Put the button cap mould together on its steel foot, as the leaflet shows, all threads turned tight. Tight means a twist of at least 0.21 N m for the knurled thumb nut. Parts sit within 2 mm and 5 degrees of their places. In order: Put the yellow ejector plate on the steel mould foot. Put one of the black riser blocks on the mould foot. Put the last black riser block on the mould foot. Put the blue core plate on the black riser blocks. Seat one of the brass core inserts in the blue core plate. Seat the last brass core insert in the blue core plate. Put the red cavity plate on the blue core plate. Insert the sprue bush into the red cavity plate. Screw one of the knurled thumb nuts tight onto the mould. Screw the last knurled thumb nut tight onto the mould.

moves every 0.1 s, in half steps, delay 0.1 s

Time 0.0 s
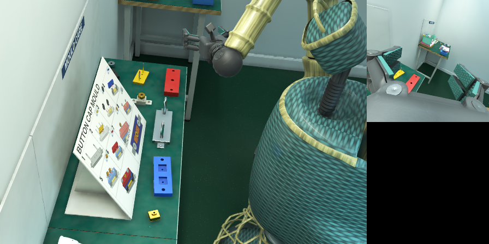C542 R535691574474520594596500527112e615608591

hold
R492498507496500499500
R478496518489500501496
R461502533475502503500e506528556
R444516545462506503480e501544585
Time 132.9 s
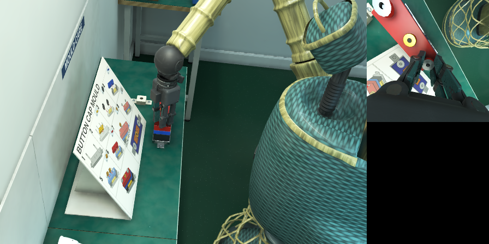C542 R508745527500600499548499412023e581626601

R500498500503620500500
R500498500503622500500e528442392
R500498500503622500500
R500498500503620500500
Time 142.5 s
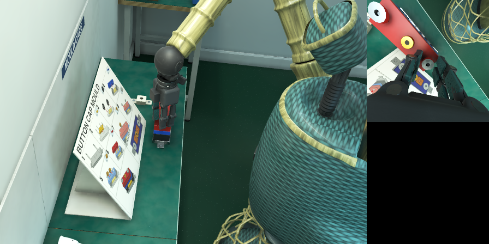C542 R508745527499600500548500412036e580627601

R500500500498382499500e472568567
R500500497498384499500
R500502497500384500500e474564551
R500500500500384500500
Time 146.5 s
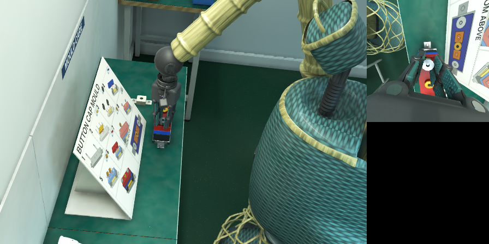C542 R508746527499600499408500539022e593604540

hold
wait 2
R500500500500500500500
hold
hold
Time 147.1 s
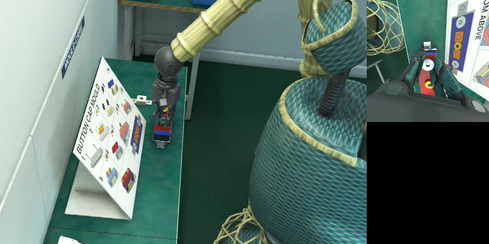C542 R508746527499600499408500540022e593604540

hold
R500498500503446500513
R499498502503396500500e486510597
R499498502500376500500
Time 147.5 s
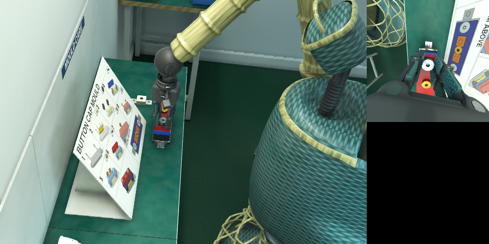C542 R508746527500600501401499516032e593604543

R500500500498378499500
R500500497498378499500e476532622
R500500497500378500500e474540622
R500500503500380500500
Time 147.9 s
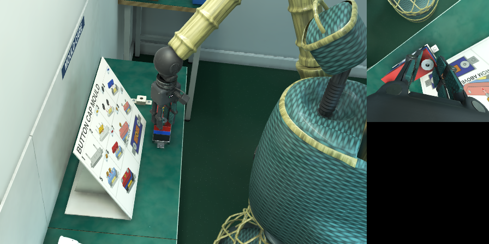C542 R508745526500600500420500440036e589609568

R500500500500380500500
R500500497498380499500e470560607
R501500498498390499479
hold
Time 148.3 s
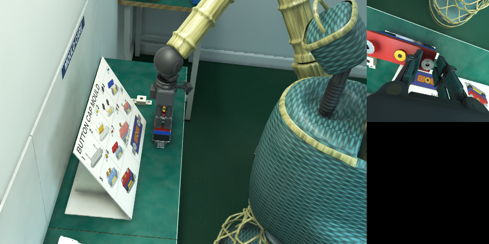C542 R508745527500600500507500400036e583620592

R500500497500502500500
R500500497502548501500e509476466
R500500500502572501500
R499500502500582500500
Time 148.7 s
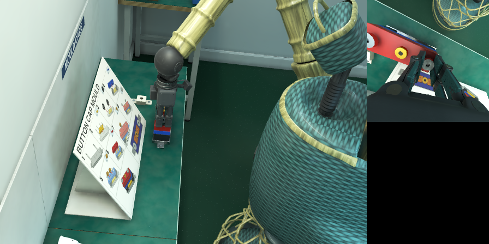C542 R508745527500600500508500400023e582622595

R499500502500580500500e520462434
R500500500500496500500
hold
hold
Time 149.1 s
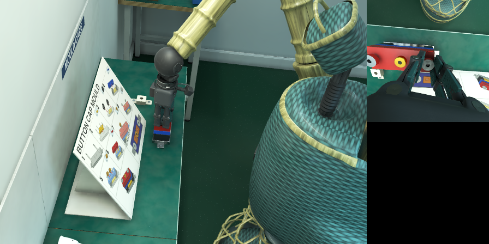C542 R508746527500600500480500402024e584617586

hold
hold
R500498500500522500500
R500498500500542500500
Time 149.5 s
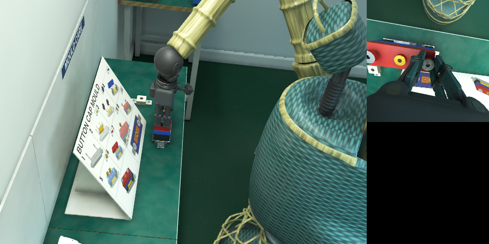C542 R508746527500600499481499402023e584618588

R500498500500534500500e507486472
hold
hold
R500496500500504500516
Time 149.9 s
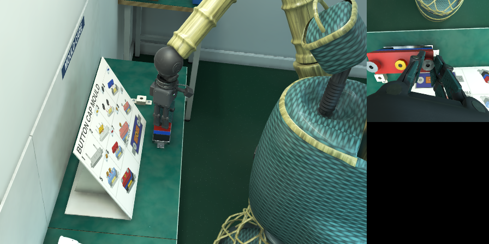C542 R508746527500600499463499407024e585615584

hold
R500494500
R500492500500500500500
R498480499
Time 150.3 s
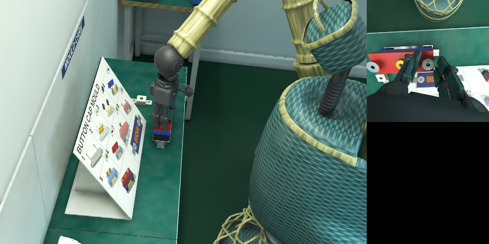C542 R508745527500600499462499408040e586615583

R498464499500498503500
R500446500500484510500e541492523
R500432500501466518520e556492539
R499426502503448528500e566494548
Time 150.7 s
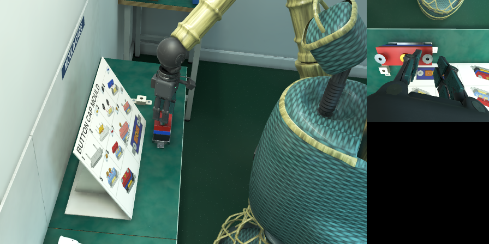C542 R507736527495600499470498405040e591613586

R497426497505436535524e574496552
R498430496510432539500e574500549
R497434500514434540500e566504548
R497444500516444534500e546518560
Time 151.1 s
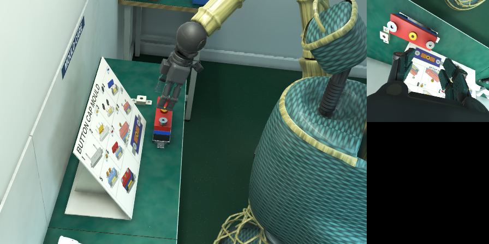C542 R507720527470595497516502401067e606613596

R497454497516454528500e530524558
R496468499512470520500e516522544
R498478499508484512500e507516529
R498490499503494505500e502508517
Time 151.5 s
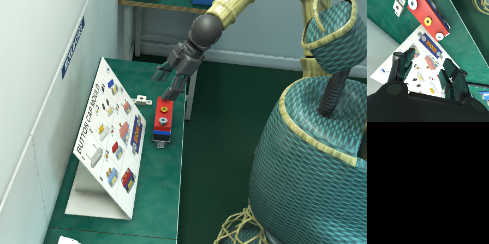C542 R507711527454589496543518411067e613617607

hold
R500500500
R501500498500500500500
hold
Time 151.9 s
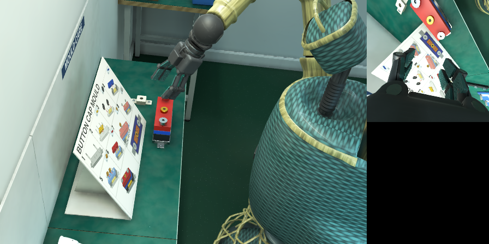C542 R507710527453588495544519412067e614618609

hold
hold
hold
hold
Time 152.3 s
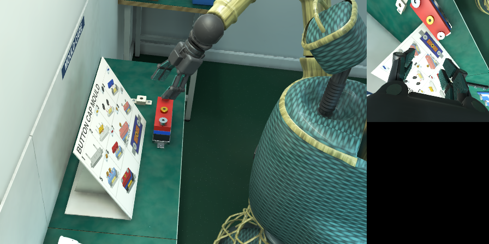C542 R507710527452588495544519412067e614618609

hold
hold
hold
hold
